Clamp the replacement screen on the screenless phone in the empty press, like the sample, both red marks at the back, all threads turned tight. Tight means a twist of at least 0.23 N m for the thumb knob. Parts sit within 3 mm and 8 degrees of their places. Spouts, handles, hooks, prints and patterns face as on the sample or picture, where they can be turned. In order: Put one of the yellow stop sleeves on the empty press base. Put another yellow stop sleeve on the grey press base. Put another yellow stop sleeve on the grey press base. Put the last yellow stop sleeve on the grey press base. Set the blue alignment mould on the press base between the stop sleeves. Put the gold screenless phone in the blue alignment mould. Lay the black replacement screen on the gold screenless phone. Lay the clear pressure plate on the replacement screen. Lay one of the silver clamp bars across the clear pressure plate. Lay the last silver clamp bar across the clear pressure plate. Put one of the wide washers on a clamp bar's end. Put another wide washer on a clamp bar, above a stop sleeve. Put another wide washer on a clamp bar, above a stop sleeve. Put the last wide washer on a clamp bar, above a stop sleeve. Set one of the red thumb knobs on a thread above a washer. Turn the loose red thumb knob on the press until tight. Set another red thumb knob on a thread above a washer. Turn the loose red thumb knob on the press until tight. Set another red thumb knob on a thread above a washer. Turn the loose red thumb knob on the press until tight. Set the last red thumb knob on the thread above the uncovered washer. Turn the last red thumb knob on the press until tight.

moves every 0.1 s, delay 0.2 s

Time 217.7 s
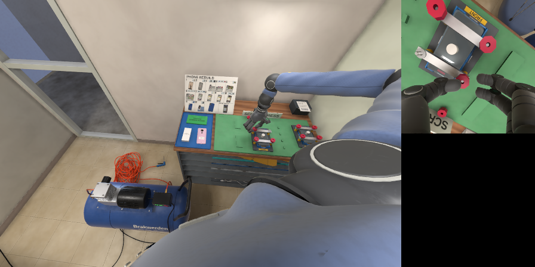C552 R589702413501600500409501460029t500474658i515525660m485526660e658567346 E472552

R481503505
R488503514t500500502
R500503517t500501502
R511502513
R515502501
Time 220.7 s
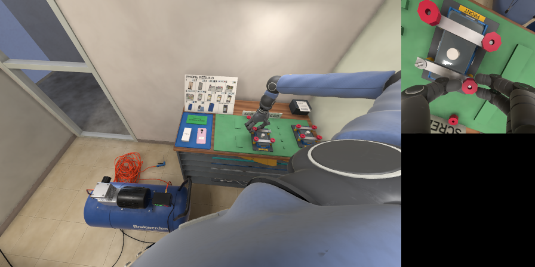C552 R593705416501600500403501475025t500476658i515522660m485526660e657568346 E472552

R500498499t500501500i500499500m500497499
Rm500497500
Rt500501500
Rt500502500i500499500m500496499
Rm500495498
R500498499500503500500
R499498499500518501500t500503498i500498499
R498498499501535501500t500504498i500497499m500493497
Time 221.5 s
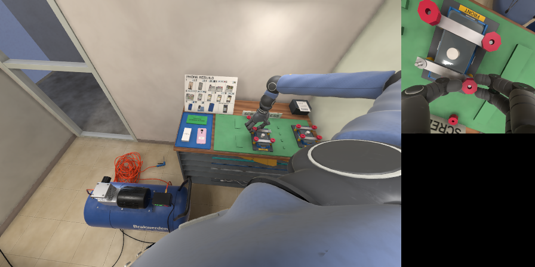C552 R593705416501600500403501476021t500478658i515520659m485523660e657568346 E472552

R498497499501543501500
R498497499500544500500t500505498
R499498499500540500500t500506497i500497498
R499498499500535500500t500507497i500496498m500493497
R499497499500532500500
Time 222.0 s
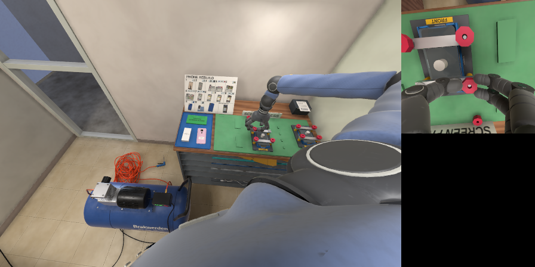C552 R593705416500600500408500540019t500478658i515519659m485522660e657569345 E472552

R499497499500532500500t500509497i500494498m500491497
R499498499500532500500
R499497500500530500500
R499498500500523500500
R500498500500516500500
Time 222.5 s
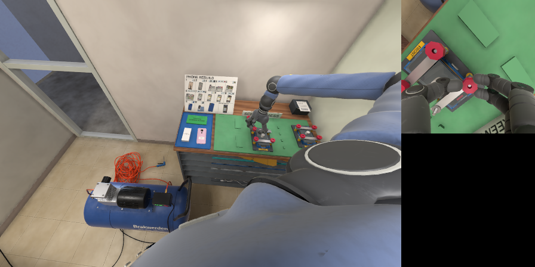C552 R592705416500600500446500584018t500479658i515518659m485521660e658569345 E472552

R500498499500499500500
hold
hold
hold
hold
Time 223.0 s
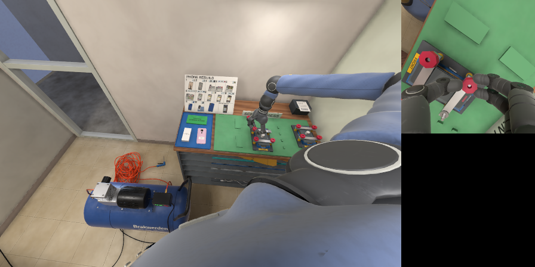C552 R592705416500600500456500590018t500479658i515518659m485521660e658570345 E472552

R500498499500506500500
R500498499500513500500
R500498499500516500500
R500498499500515500500
R500498499500509500500
R501498499500504500500
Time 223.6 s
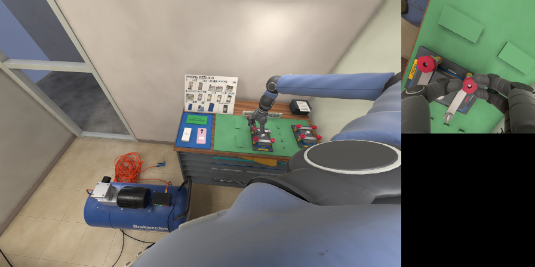C552 R592705416500600500472500596019t500479658i515518659m485521660e658570345 E472552

hold
hold
R500498499500500500500
hold
hold
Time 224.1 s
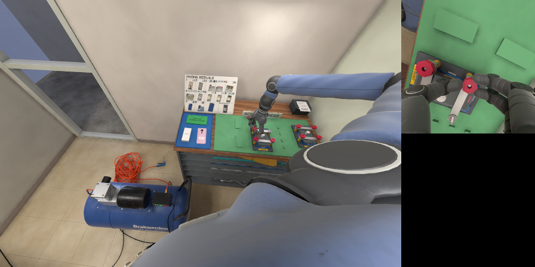C552 R592705416500600500476500597019t500479658i515518659m485522660e658570345 E472552

hold
R500498499500500500500
hold
hold
hold
R500498499500500500500t500506496i500497498m500494497
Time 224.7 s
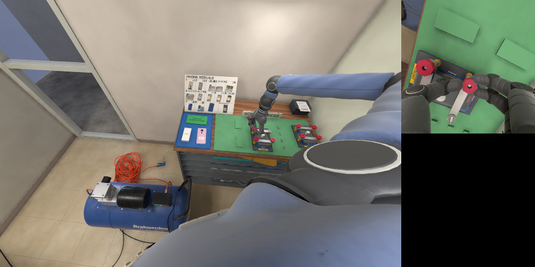C552 R592705416500600500474500597019t500479658i515518659m485522660e657570345 E472552

R501498499501499500500t500502499i500499499m500498499
R501498499501498500500t500499500i500501500m500501500
R500498499500498500500t500498500i500502500m500502500
R500499499500499500500t500497500i500504500m500503500
Rt500497500i500504500m500503500
R501498499500500500500t500497500i500504500
